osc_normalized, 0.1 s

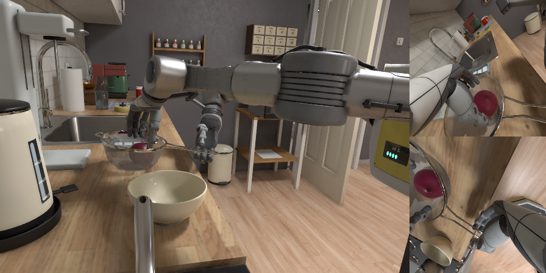R 526 -293 59, 30 94 -14, 5 -16 -99, 19, tips 15 31 134, 25 66 135, 6 67 135, -11 67 131. L 676 -349 79, 11 -10 -99, -34 93 -13, 80, tips 11 -3 134, 25 -99 135, 6 -99 135, -11 -100 131. Camera 694 429 298, -23 -94 -26, -97 23 4

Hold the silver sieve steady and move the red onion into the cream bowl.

[-0.002, -0.001, 0.000, 0.003, -0.007, 0.000, 0.77, 0.001, 0.009, 0.000, 0.000, -0.009, 0.000, 0.000, -0.010, 0.000, 0.000, -0.010, 0.000, 0.006, -0.002, -0.027, 0.000, 0.000, 0.000, -0.54, 0.000, 0.000, 0.000, 0.000, 0.000, 0.000, 0.000, 0.000, 0.000, 0.000, 0.000, 0.000]
